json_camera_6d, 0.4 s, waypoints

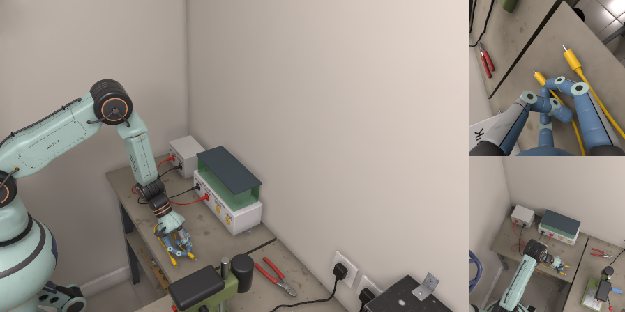R -162 326 1300, 48 87 10, -60 25 75, 14, tips 0 29 102, 8 1 143, -8 1 143. Camera 1047, 6 -81 -58
{"arm": {"position": [-0.162, 0.326, 1.300], "rotation": [-0.632, 0.423, -0.649, -0.605, 0.255, 0.754], "gripper": 0.014, "thumb": [0.000, 0.029, 0.102], "index": [0.008, 0.001, 0.143], "middle": [-0.008, 0.001, 0.143]}}

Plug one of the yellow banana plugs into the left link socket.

{"arm": {"position": [-0.153, 0.272, 1.301], "rotation": [-0.517, 0.468, -0.717, -0.722, 0.210, 0.659], "gripper": 0.011, "thumb": [0.000, 0.028, 0.102], "index": [-0.005, 0.000, 0.136], "middle": [0.006, 0.000, 0.136]}}
